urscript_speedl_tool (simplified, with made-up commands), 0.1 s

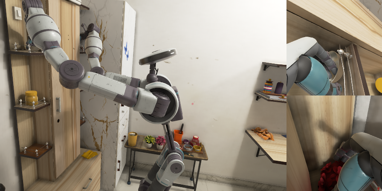R -635 53 1696, -46 83 -32, -68 -9 73, 93, tips 22 2 154, 29 114 155, 6 116 154. L -697 54 1173, -42 91 -6, 15 0 -99, 21, tips 22 -37 153, 29 -79 155, 6 -79 155. Base. Camera 1629, 2 26 97, 100 -8 0

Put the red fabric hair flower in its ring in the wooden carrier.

right: speedl(in_tool([-0.009, -0.002, 0.012, 0.00, 0.00, 0.00]), a=5)
right: rq_move(85)
right: set_thumb([0.010, 0.040, 0.001])
right: set_index([0.001, -0.045, 0.000])
right: set_middle([0.000, -0.041, -0.004])
left: speedl(in_tool([0.000, 0.000, 0.000, 0.00, 0.00, 0.00]), a=5)
left: rq_move(232)
left: set_thumb([0.000, 0.000, 0.000])
left: set_index([0.000, 0.011, 0.001])
left: set_middle([0.000, 0.010, 0.000])
set_base([0.000, 0.000, 0.00])
